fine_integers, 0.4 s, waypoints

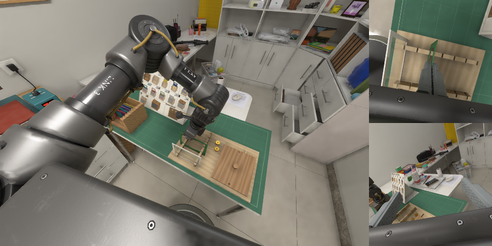R 414 -438 383, 83 56 -7, 54 -83 -15, 110. L 471 118 127, 6 30 -95, 98 -20 0, 1. Base. Head 18 49. Camera 124 24 645, 62 20 -76, 31 -95 0
41359,-43846,38286,-19467,-4373,-17350,11000,47082,11759,12651,-22591,-18502,-3589,80,0,0,0,3173,8606

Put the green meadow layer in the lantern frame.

41330,-43840,38309,-19466,-4378,-17354,11000,47927,16160,20622,-22528,-18613,-3694,0,-8,-2,8,3160,8610
